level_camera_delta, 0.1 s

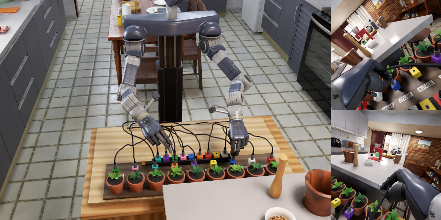R -2 880 1042, 58 78 -25, 20 -43 -88, 0, tips 15 37 125, 23 48 125, 6 54 126, -10 42 57, -22 41 53. L 282 981 1102, -1 97 -24, -5 24 97, 0, tips 16 -40 124, 23 -51 125, 6 -52 126, -10 -43 57, -22 -42 52. Base. Camera 1125, -1 56 83, 100 2 0

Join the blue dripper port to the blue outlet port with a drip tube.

R500501499500500500500t500507498i500499500m500495498r500500501l500500500 L501519502502500500501t500490497i499505498m499507497r500500500l500500500 B500500500
